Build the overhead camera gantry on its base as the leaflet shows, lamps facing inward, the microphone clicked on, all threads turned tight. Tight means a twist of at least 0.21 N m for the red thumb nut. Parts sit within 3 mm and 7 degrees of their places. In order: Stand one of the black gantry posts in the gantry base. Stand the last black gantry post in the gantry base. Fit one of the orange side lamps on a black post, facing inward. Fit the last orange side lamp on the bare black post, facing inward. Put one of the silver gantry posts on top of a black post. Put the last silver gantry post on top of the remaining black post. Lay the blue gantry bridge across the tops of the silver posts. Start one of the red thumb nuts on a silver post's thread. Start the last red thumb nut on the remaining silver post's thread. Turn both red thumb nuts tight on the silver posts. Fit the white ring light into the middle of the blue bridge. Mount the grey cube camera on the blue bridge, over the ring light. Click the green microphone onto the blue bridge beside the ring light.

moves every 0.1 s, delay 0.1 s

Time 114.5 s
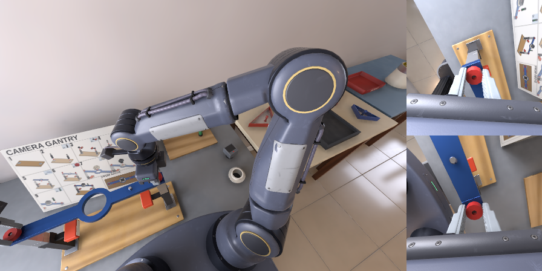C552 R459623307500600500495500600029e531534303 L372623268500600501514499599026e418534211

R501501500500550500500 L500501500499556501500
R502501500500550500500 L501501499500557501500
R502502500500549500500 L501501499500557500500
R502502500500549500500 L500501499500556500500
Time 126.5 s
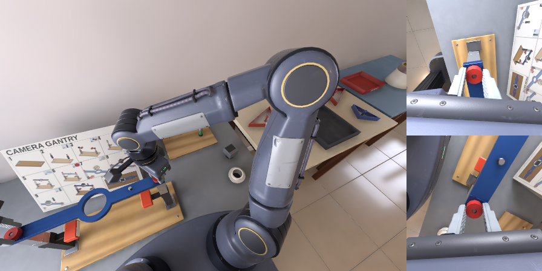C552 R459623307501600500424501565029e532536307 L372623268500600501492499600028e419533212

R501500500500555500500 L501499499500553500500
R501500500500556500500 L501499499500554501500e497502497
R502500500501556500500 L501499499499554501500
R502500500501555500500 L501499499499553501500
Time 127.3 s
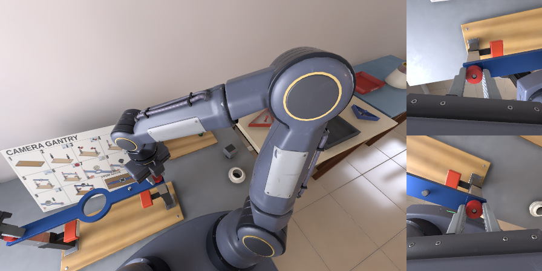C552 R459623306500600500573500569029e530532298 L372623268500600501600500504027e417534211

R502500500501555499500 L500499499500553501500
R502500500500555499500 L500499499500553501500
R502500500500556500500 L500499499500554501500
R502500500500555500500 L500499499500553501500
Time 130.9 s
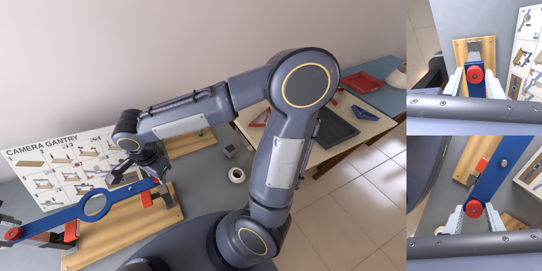C552 R459623307500600500410500543039e533536308 L372623268500600500468500595039e418533212

R501500499500444500500 L501499499500446500500
R501499500500449500461 L501500499500451500461
R501499499500468500500 L501499499500469500500
L501499499500488500500
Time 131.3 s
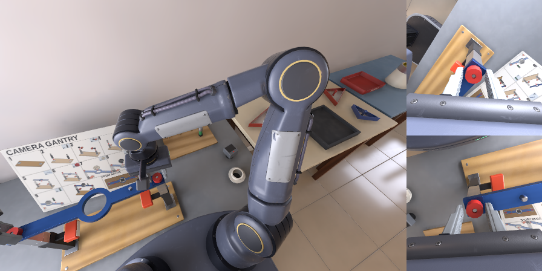C552 R459623307500600500407500464039e533539314 L372623268500600500411500545039e419533213

R501499499500498500500
hold
hold
hold
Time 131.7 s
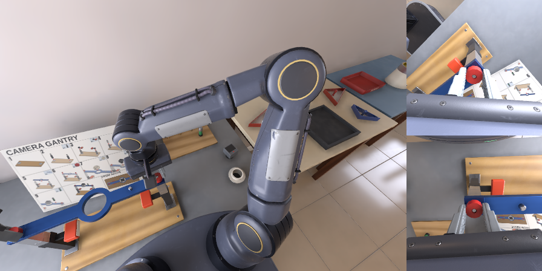C552 R459623307501600500411501454029e533540315 L372623268500600500406500535028e419533213

hold
hold
hold
R502499499
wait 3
R502499499500524500500 L501499499501522500500
R502499499500547500500 L501499499500545500500
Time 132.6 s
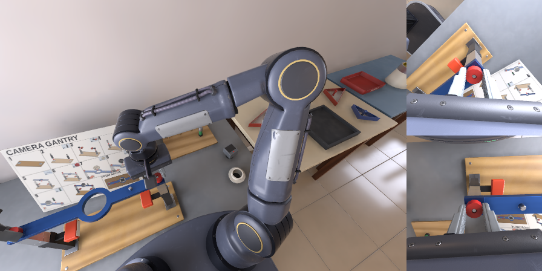C552 R459623307500600500409500458029e533540314 L372623268500600500408500539028e419533213

R502499499500556500500 L501499499500554500500
R501499500500557500500 L501499500500554500500
R501499500500556500500 L501499499500552500500
R501499499501556500500 L501499499500553500500e497502496
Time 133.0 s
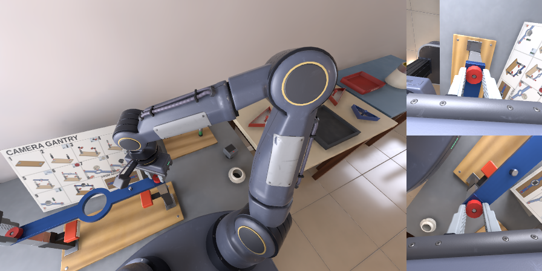C552 R460623307500600500408500539029e533537309 L372623268500600500463500593028e419533212

R501499499501556500500 L502499499500553501500
R501499499500556500500 L502499499499553501500
R501499500500556500500 L501499499499553500500
R501499500501557500500 L501500499499554500500
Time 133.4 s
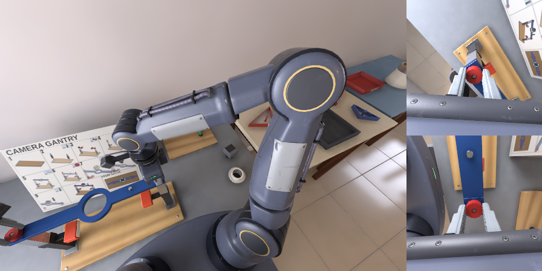C552 R460623306500600499468501595029e532535304 L372623268499600501540500592027e418534211

R501499500501556500500 L501500499499553500500
R502499500501556500500 L501500498499553501500
R502499500500556500500 L500500498500553501500
R502499500500555499500 L500500498500553501500
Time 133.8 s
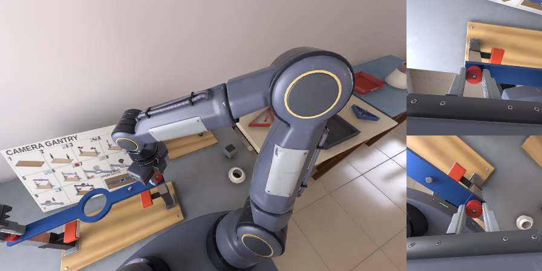C552 R459623306500600500550501586029e531533300 L372623268500600501594500534027e417534211

R502499500501556499500 L500500499499553501500
R502500500501557499500 L499500499499554501500
R503500500500557499500 L499500498500554501500
R503499500500553499500 L500500499500550500500
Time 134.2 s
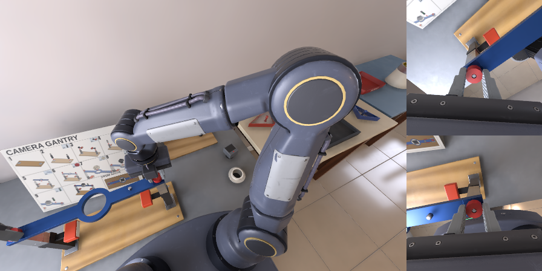C552 R459623306500600500598500520029e530532296 L372623268500600500590500456027e417534211

R503499500500540499500 L500500499500538500500
R503499500500527499500 L500499498500526501500
R503499500501519499500 L500499498500519501500
R503500500501519499500 L499499498500519501500
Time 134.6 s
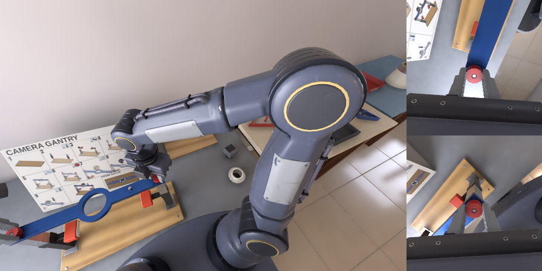C552 R459623306499600500594500466029e529531293 L373623268500600500557500418027e417534210

R503500500500519499500 L499499499500519501500
R503499500500518499500 L499499499500518501500
R503499500500518499500 L499499499500518500500
R503499500500519499500 L499499498500518501500
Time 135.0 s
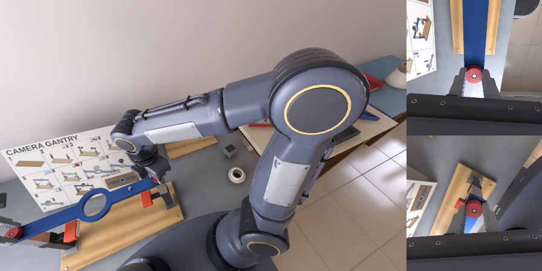C552 R459623306499600500581501442029e529531292 L373623268500600500531500405027e417534210

R503500500500519499500 L499499498500518501500
R503500500500518499500 L499499498500518501500
R503500500500518499500 L499499499500518501500
R501499499500500500500 L501499499500500500500
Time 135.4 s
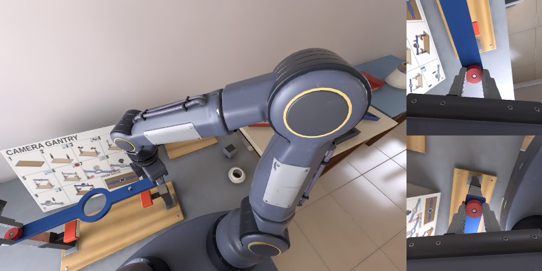C552 R459623306499600500563500422029e528530291 L373623268500600500504500400027e417534210

hold
hold
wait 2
L501499500500501500500
L501499500500507500500
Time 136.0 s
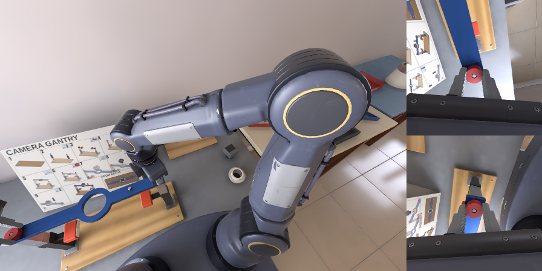C552 R459623306500600500564500424028e528530291 L373623268500600500507500400027e417534210

L501499499500513500500
L501499499500516500500
L501499499500517500500
L501499499500517501500
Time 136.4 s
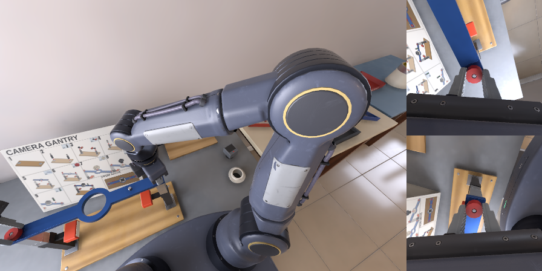C552 R459623306500600500565500424028e528530291 L373623268500600500491500400027e416534210

L501499499500517501500
L501499499500498500500
hold
hold
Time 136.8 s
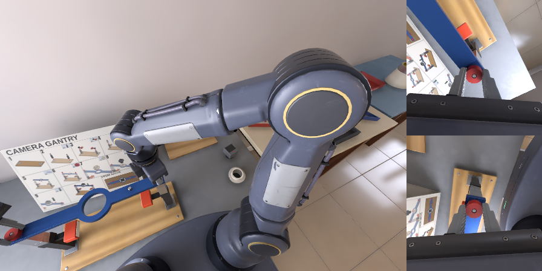C552 R459623306500600500565500424028e528530291 L373623268500600500477500403027e416534210

hold
hold
R501499499500503500500 L501499500500501500500
R501499499500505500500 L501499500500503500500
L501499499500503500500
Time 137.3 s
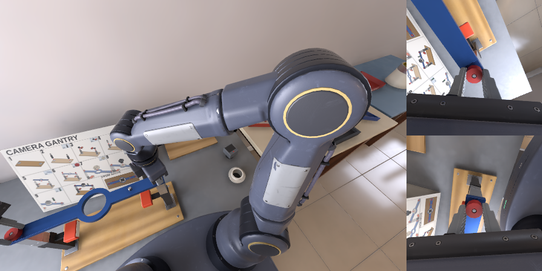C552 R459623306500600500564500423028e528530291 L372623268500600500479500402026e416534210

hold
hold
R501499500500502500513 L502499499500502500514
hold
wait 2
